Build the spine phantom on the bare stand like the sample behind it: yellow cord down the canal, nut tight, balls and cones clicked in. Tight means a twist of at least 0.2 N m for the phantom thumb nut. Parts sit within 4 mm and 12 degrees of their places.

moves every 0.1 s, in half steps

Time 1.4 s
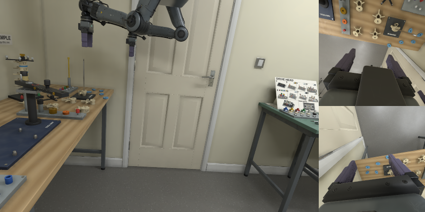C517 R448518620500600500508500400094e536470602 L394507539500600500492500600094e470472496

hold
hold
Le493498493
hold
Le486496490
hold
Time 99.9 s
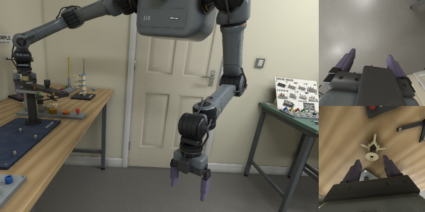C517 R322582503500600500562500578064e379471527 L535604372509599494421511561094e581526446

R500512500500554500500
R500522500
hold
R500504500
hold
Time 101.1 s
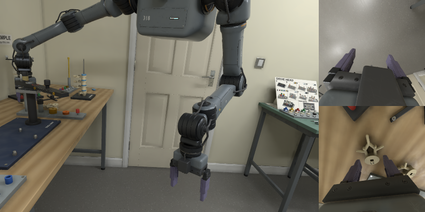C517 R322590503500600500579500562064e380477523 L534605372509599494421511561094e581526446

R500536500
R498526500
R500520500
R500512500
hold
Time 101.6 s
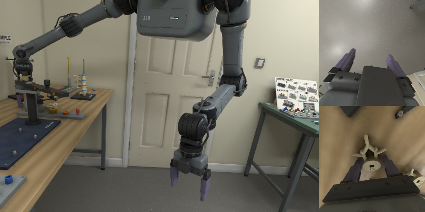C517 R323597503500600500579500562064e380483518 L535604372509599494421511561094e581526446

hold
R500500500500502500460
R500500500500502500460
R500502500500500500460
hold
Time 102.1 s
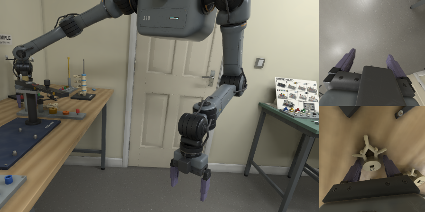C517 R322597503500600500579500561064e380483518 L535604372509599494421511561094e581526446

hold
R500500500500500500460
R500500500500500500490
R500500500500500500490
R500500500500500500490
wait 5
R502472500
R507446505500498500500
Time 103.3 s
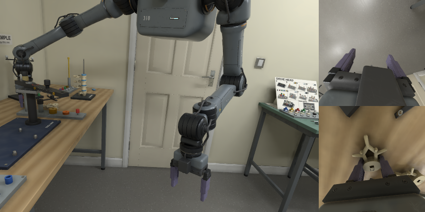C517 R323595503500600500579500561045e380481520 L535604372509599494421511561094e581526446

R528446528502488500500
R559462544500478500500
R581476553498474498500
R587482556498472498500
R589486558500470498500
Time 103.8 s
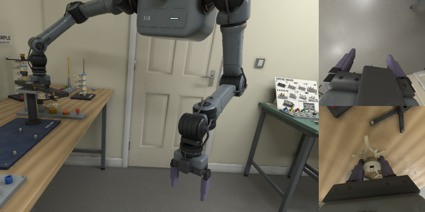C517 R339585514499600500566500575045e382459540 L535605372509599494421511561094e581526446

R590490560500470498500
R587502558498470500500
R581514555498470500500
R563532543500474500500
R541544528500478500500
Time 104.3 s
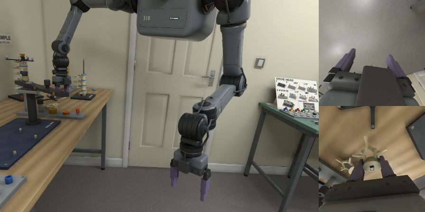C517 R361587529500600500543500590045e383447544 L535605372509599494421511561094e581526446

R524542515500486500500
R511534508500494500500
R503528504
R500524502500498500513
R500514500
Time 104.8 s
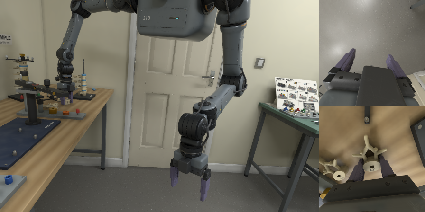C517 R364597531500600499536501593045e384455544 L535604372509599494421511561094e581526446

hold
R500502498
hold
hold
hold
hold
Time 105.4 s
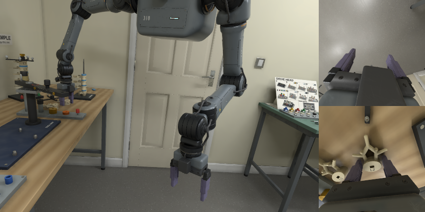C517 R364597531500600499536500593058e384455544 L535604372509599494421511561094e581526446

R500474500
R500450500502502502500
R496442503505506509500
R500452500509510517505
R502470500514512524500e505474505
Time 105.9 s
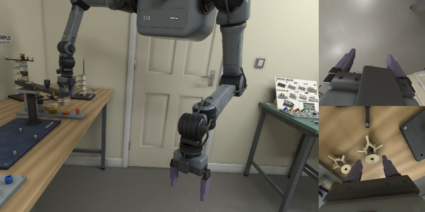C517 R364585531491599505541499591058e384444544 L534605372509599494421511561094e581526446

R500486500516512526500
R500492498516514528500
R500490500516514528500
R502490500516514528500
R500492500516514528500
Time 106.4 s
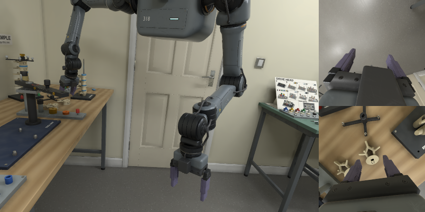C517 R364582531467592523553498585063e384446544 L534604372509599494421511561094e581527446

R500492500514512526500
R500492500514512524500
R500504500511510519500
R502516498506506511500
R502512500503502506500
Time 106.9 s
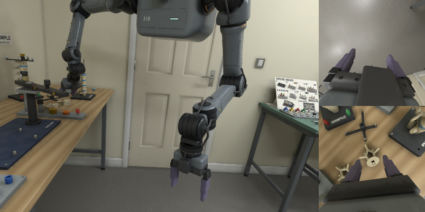C517 R364583531455582534560500580063e384455543 L535604372509599494421511561094e581527446

R500504502
hold
hold
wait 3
R500520500
R500540500500498500500
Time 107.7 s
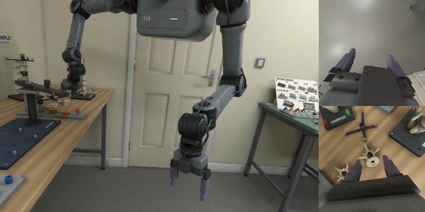C517 R364585531454582534560500580063e384457543 L534604372508599494421511561094e581527446

R502542500500496500500
R500534500500496502500
R498528500
R500522500
R500512500
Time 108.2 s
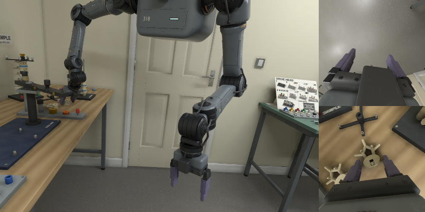C517 R364594531453582533558500581063e385465542 L535604372509599494421511561094e581527446

hold
R500500500
R502500500500500500460
R500500500500500500460
R500500500500500500460
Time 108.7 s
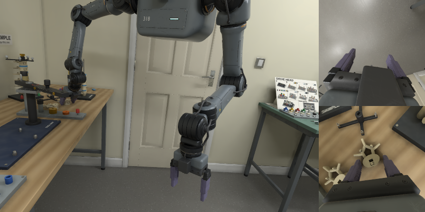C517 R364595531453582533558500581060e385466542 L535604372509599494421511561094e581527446

hold
R500500500500500500460
R500500500500500500490
R500500500500500500490
R500500500500500500490
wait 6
R500472502500498500500
R501440504500496500500
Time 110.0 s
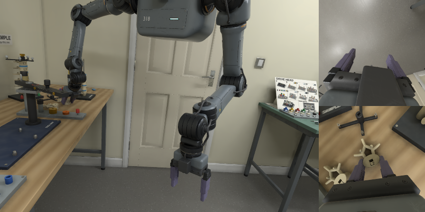C517 R365592531453582533558500582044e384463543 L535604372509599494421511561094e581527446

R497414508500492500500
R498402514500488500500
R499398522500488500500
R500398530500488500500
R502402538500486500500
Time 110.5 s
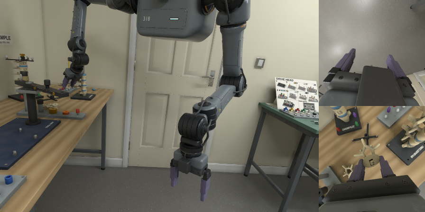C517 R364566536450582528549500587044e385435544 L535605372509599494421511561094e581527446

R503404546500486500500e524382486
R504408554500486500500e530390483
R503412560500486500500e531402475
R501416564500486500500 L500500500
R502418568500486500500
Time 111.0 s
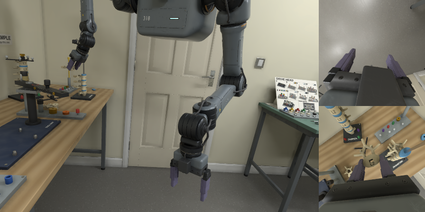C517 R365541551447582522537500593044e393406538 L534604372509599494421511561094e581526446

R503424574500486500500
R503430578500486500500
R504446582498486502500
R504462584498486502500
R506480570500488500500
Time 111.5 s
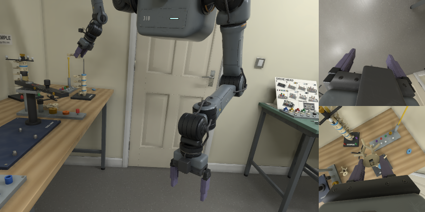C517 R367524573444582514524501597044e398397537 L534604372508599494421511561094e581526446

R504492552502492500500
R502498528
hold
hold
hold
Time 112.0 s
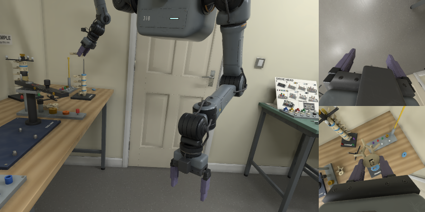C517 R367523580444582512521500598044e398399539 L535604372509599494421511561094e581526446

hold
hold
hold
R514502500499496504500
R526506498499494508500
R526506496501496506500
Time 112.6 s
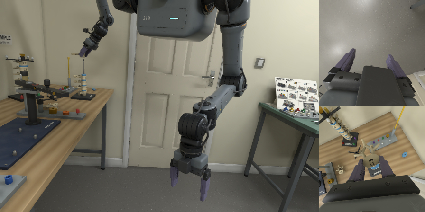C517 R371524580441580511518501598044e399401542 L535604372509599494421511561094e581526446

R518506495
R510508497
R504510499
R500506500
hold
